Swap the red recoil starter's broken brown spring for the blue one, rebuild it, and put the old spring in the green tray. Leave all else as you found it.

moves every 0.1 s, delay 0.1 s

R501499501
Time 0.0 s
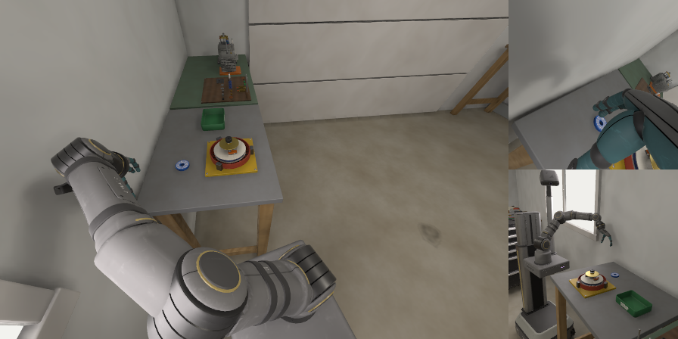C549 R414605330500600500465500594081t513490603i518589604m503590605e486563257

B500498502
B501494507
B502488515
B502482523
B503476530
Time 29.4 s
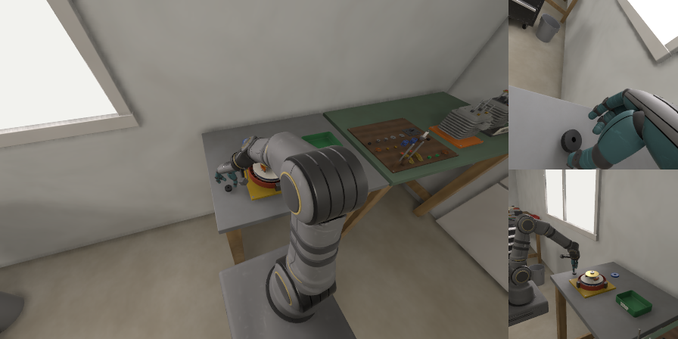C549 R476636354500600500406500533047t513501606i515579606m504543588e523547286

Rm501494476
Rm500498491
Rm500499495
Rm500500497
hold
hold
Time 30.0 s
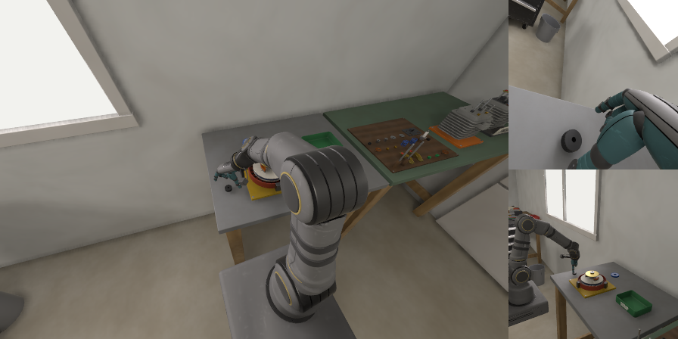C549 R476636354500600500406500533061t513490603i513589604m505537562e523547286

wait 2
R501489501t500507501i500492501
R502477502499502500500t500510498i500486494
R507462504500504500500t500513493i500484489
R514453507500505500500t500513487i500488487
R526450514500506500500t500511488i500490492
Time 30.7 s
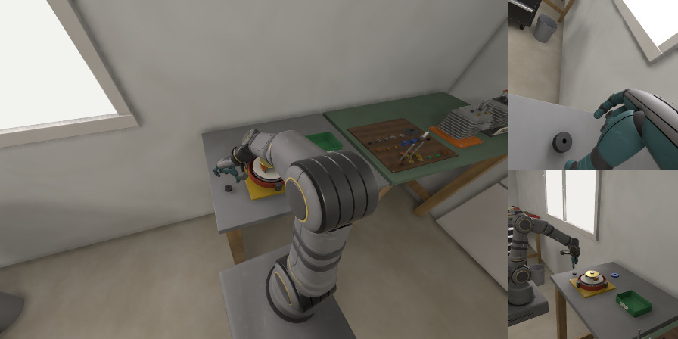C549 R477626355500600500407500536037t513505598i513570594m505537562e525546281

R538455520499507500500t500511493i500497497
R548464525499508500500t500504497i500497499
R553474527500507500500t500504499i500497500
R557483529500507500500t500501499i500498499
R559491530500507500500t500505499i501495499m500500498
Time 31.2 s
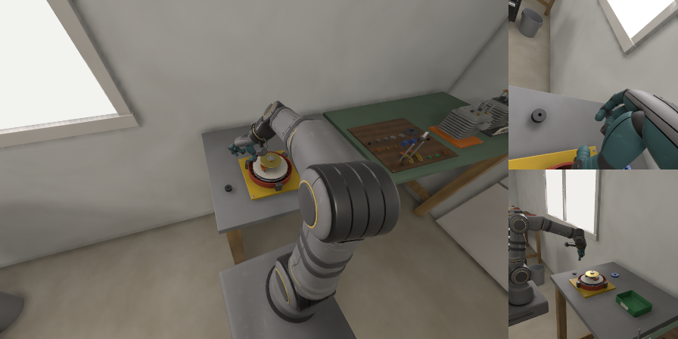C549 R496612364500600500411500545024t513514590i513564591m505537562e527546280

R558499530500507500500t500501500i500499500m501500500
R554506528500507500500t500503500i500496500m500500499
R541515521500506500500t501499501i500501501m500500501
R526523514
R512527507t500499500
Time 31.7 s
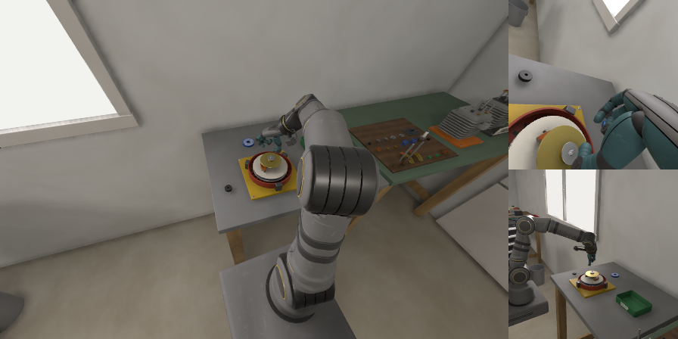C549 R516615374499600500415500553021t514516591i514562591m505537562e528548289

R504528503
R502526501
R500524500
R500516500
hold
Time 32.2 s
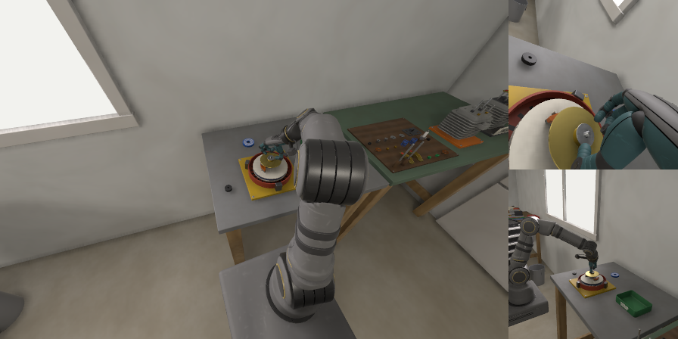C549 R517625375500600500415500553022t513516590i514563592m505537562e527549293

hold
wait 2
Rt501505500i501495500
hold
Ri500495500
Ri500495500
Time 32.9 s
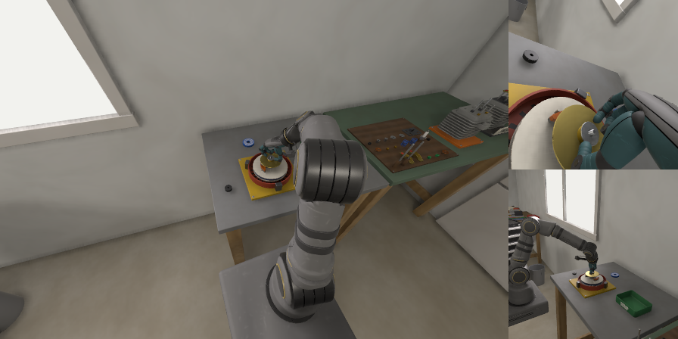C549 R517626375500600500415500553016t514519591i515559592m505537562e527549293

Rt500502500i500495500
Rt500499500i500499500
Rt500500499i501498499m500500499
Rt500502499i501498498m500500497
hold
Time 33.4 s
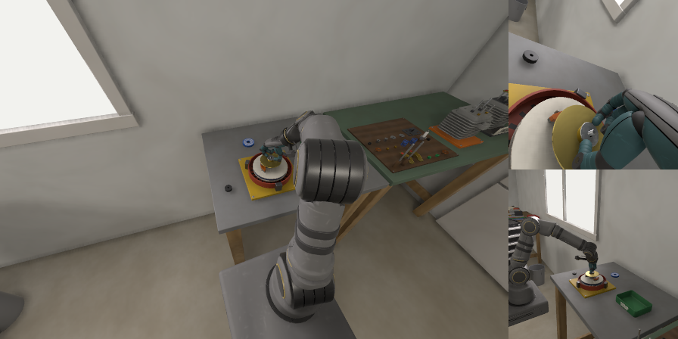C549 R517626375500600500415500553014t514520590i515556591m505537562e527549293

Rt500504499i500496499m500500497
Rm500500497
hold
Rm500500497
hold
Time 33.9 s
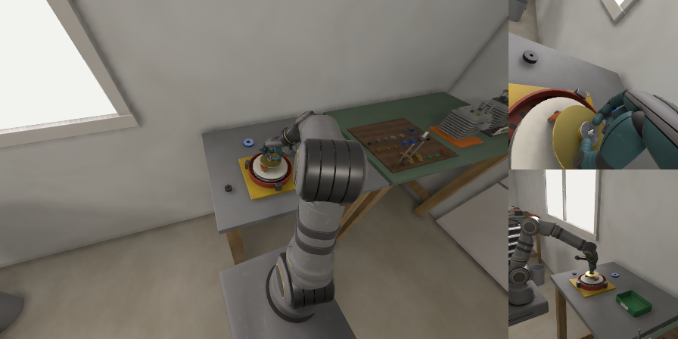C549 R517626375500600500415500553012t514521591i514556591m505537557e527549293

R500500501
R500492501m500500498
R500482501
R497473500
R492470500
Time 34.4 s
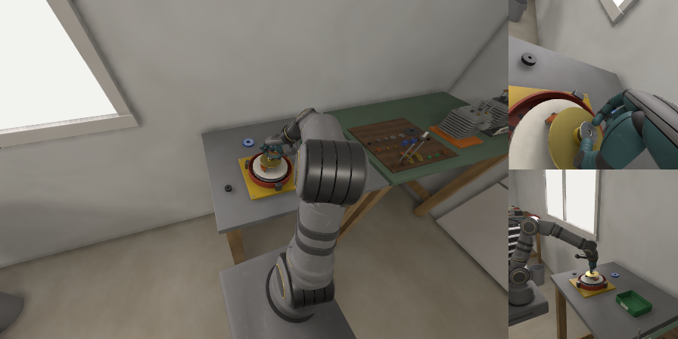C549 R516621375500600500415500553012t514522590i514556592m505537554e527549291

R476475501
R459483502
R444492502
R438500502
R435508502
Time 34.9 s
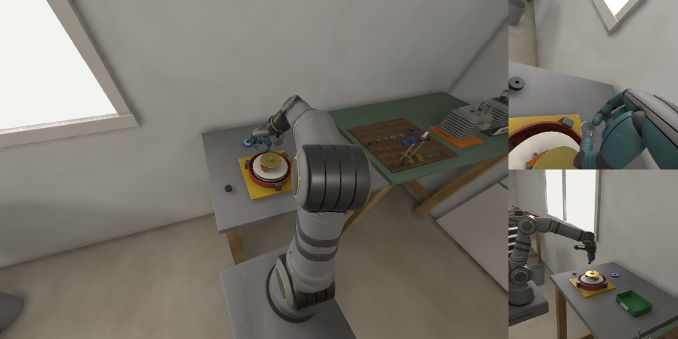C549 R500615376500600500415500553012t514522590i514556592m505537554e525548289

R436516502
R440525502
R446534502
R456545502
R466552501
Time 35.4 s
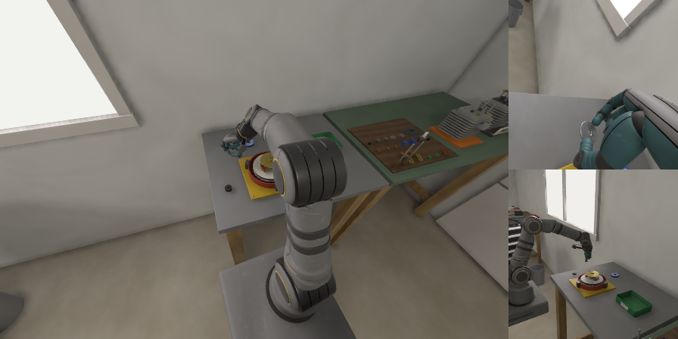C549 R476626376500600499415500553012t514522590i514556592m505537554e519551295

R478555501
R488552500
R495544500
R499534500
R500520500
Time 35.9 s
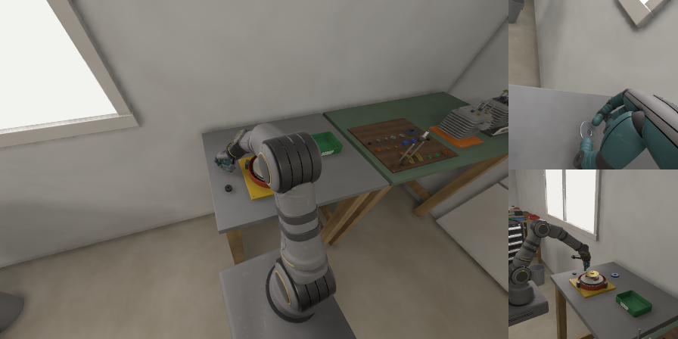C549 R470646376500600500415500553012t514522590i514556592m505537554e515555304

hold
hold
hold
Rt501502499i501497499
Rt500501500i500499500
R500499500t500499500i500501500
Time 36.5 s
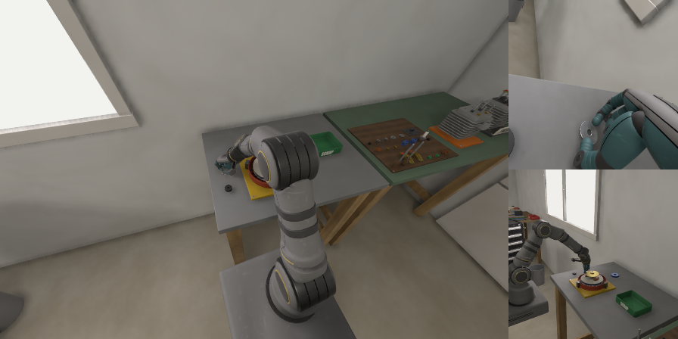C549 R470648376500600500415500553012t514522590i515556592m505537554e515556305

R500498500t500498500
R500492500t500497500i500502500
R501486501t499495500i499505500m500500502
R501480501t499495500i499507500m500500505
R501478501m500500505
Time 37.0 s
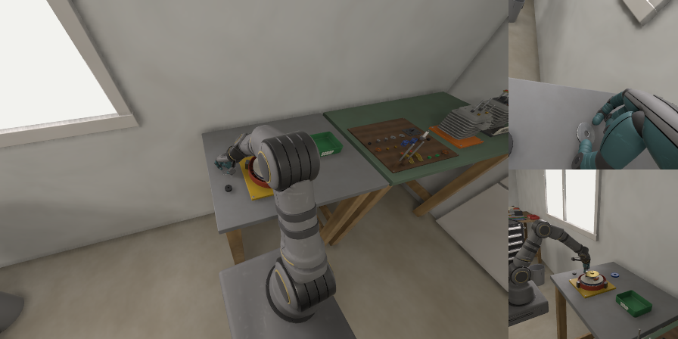C549 R470645376500600500415500553018t514518591i514559592m505537555e516555303

R500483500m500500505
Rm500500504
hold
hold
hold
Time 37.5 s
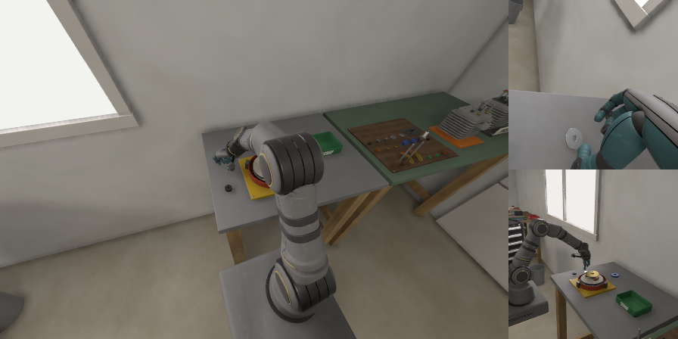C549 R470640376500600500415500553023t513515591i513564592m505537562e516554301

Rt500500501i500501501m500500501
Rt501496507i500506508m500500510
Rt501488512i501516512m499508527
Rt501479512i503520511m498532540
Rt499480506i504515505m499550532
Ri504508501m500540516
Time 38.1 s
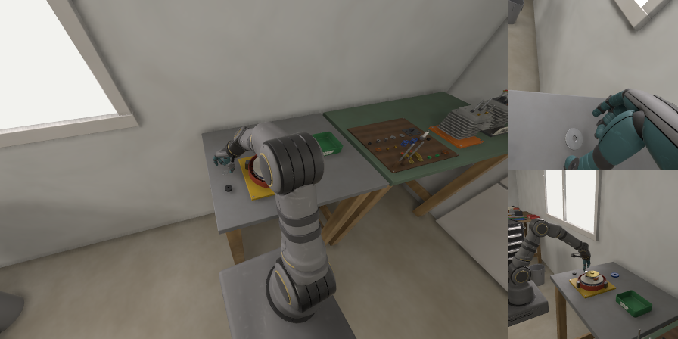C549 R470640376500600500415500553066t514496605i516586605m503563603e516554301

Rt499493499i502503499m500525502
Rt499497499m500511499
hold
Ri500501500
R501494501t500507501i500491501m500494500
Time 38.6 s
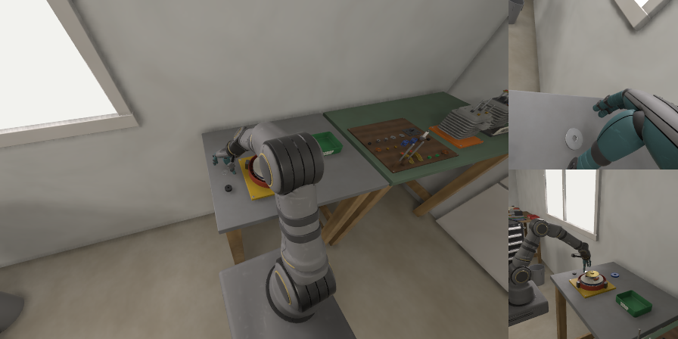C549 R470640376500600500415500553081t513489603i518589604m504589605e516554301

R501483500t500513501i500485501m500488500
R503468500t500513501i500486500m500488500
R508453500i500489500m500488500
R516444500t500505499i500488500m500488500
R527441500500501499500t500503498i500494500m500488500
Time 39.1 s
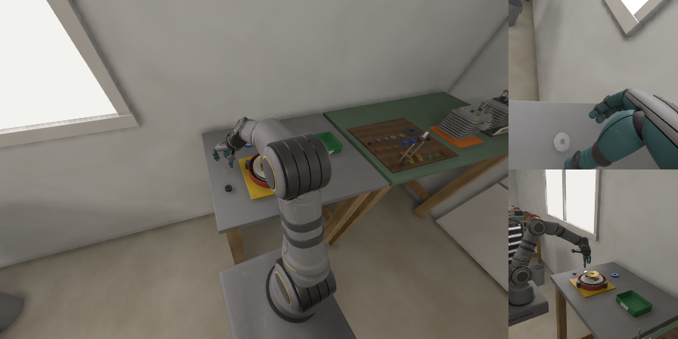C549 R472627376500600500415500553054t513504605i517569605m504572605e518551296

R540448499t500508499i500495500m500495500
R552459498t500510500i500498500m500495500
R561473498500500500500t500504500i500496500m500499500
R567486498i500499500m500498500
R569496498t500499500
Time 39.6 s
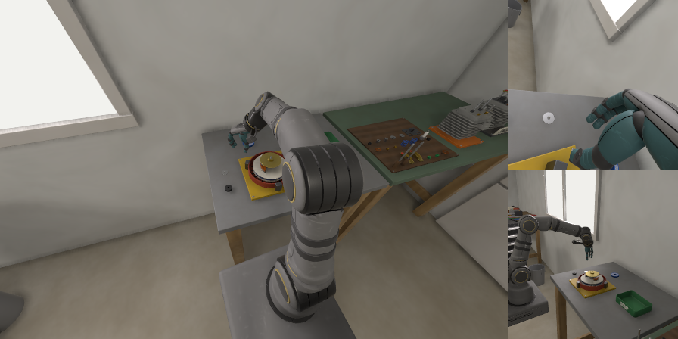C549 R493611376500600501416500554039t513512604i517563605m504565605e525548288

R568502497t500505500i500497500m500498500
R560507498t500502500i501500500m500499500
R546513498t500503500i500499500m500499500
R529520499i500502500m499500500
R514524500
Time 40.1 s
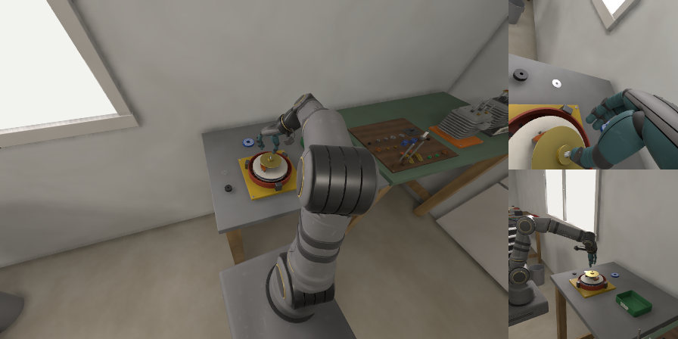C549 R515614375500600500416500554036t513515604i518562605m504563605e528548288

R505526500
R501526500
R500521501m501500500
R500513501
hold
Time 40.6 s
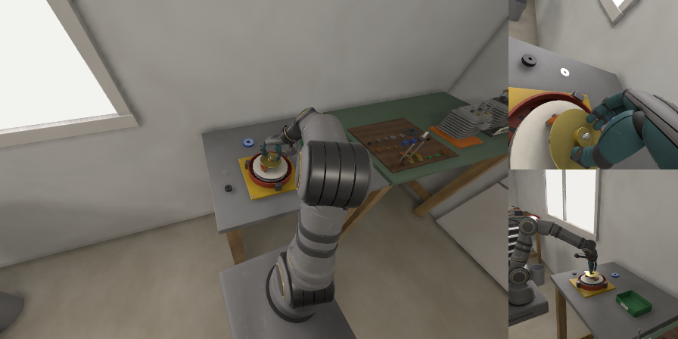C549 R517624375500600500416500554036t513515604i518564605m504563605e528549291

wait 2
R500500500t500503500i500497500m500497500
Rt500505500i500495500m500495500
Ri500495500
Rt500504500i500495500m500495500
Rt500504500i500495500m500495500
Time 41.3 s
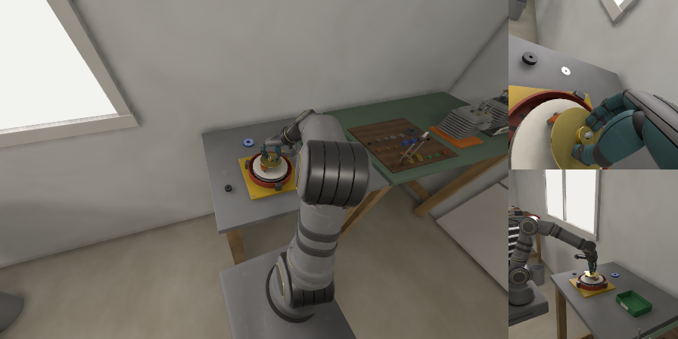C549 R517624375500600500416500554027t513519605i518559605m504559605e528549292

Rt500504500i500495500m500495500
Rt500505500i500495500m500495500
Rt499500500i500495500m500495500
Rt500499500i500494500m500499500
Rt500506499i500497499m500499499
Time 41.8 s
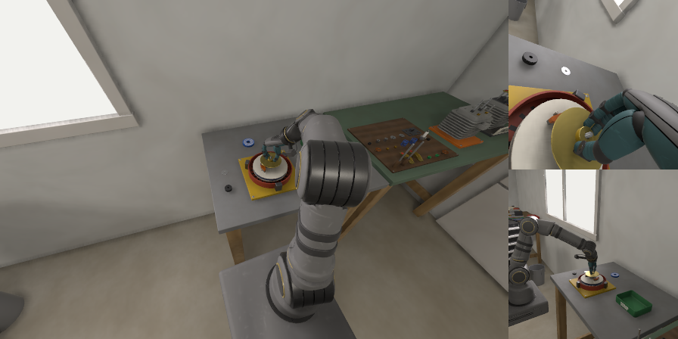C549 R517624375500600500416500554019t513521605i518553606m504553606e528549292

Rt501514496i500494497m500497498
Rt502521494i499490496m500494498
R500499501t501514496i499493497m500496498
R500490501m500495498
R500479501
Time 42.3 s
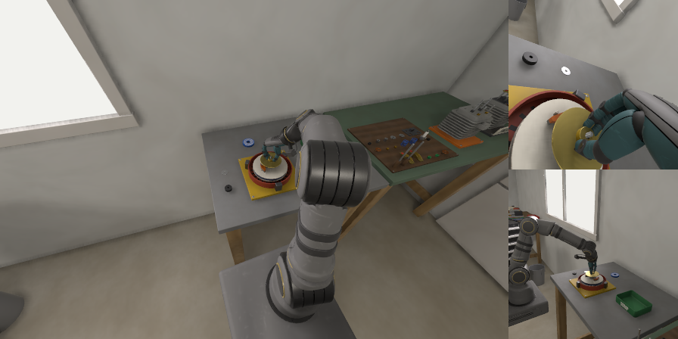C549 R517624375500600500416500554016t513524604i517552605m504553605e528549291

R499468501
R496464503t501514496i500491498
R481470512t500512496i500492498
R464479522t500513496
R449490531t501515496i500491497m500494498
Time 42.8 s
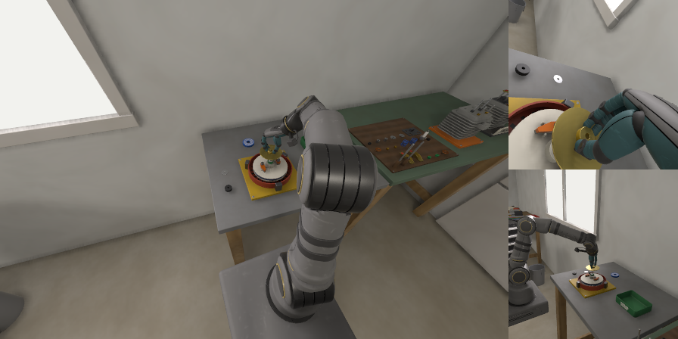C549 R513612377500600500416500554016t513524604i518552605m504553605e527548291

R441497536t501517494i499489496
R438504538t501518494m500493497
R437510538i499489496
R439518537e473525537
R442526535
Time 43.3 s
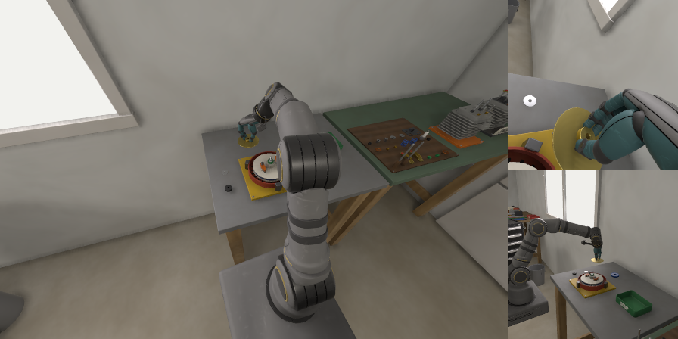C549 R489612391501600500416501554015t513525604i517552605m503553605e519555305

R448538531
R455548527
R466557520
R476560515
R487554509
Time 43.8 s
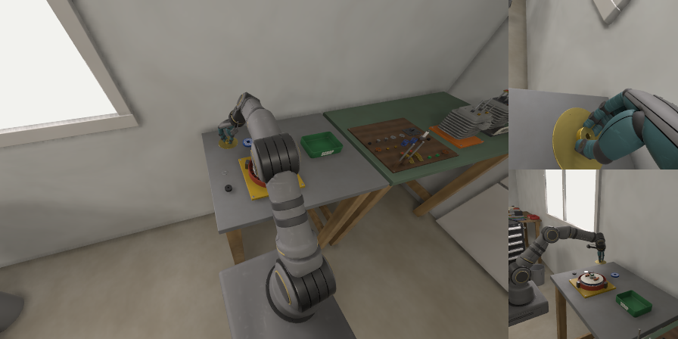C549 R470630403501600500416501554015t513525604i517552605m503553605e510568318

R494543504
R499526502
hold
hold
hold
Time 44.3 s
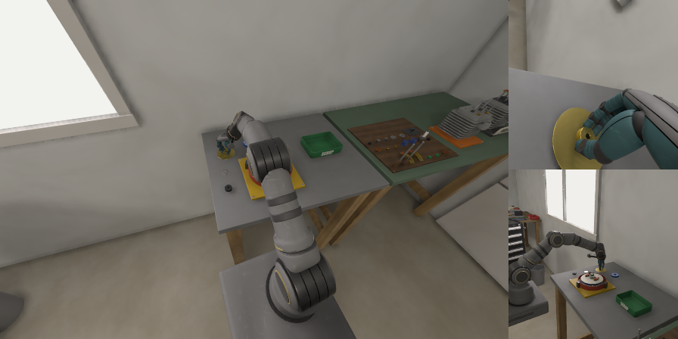C549 R467644404500600500416500554015t513524604i517552605m503553605e509572321

hold
Rt500509498i500494499m501497499
R500499500t500501500i500500501m500499500
Rt500499500i500501500m500501500
R500497500t500499500i500502500m500502500
R501487500500501500500t500499499i500502499m500502499
R502473499500503500500t500498500i500503500m500503500
R505456497500506500500t500492500i500509500m500509500
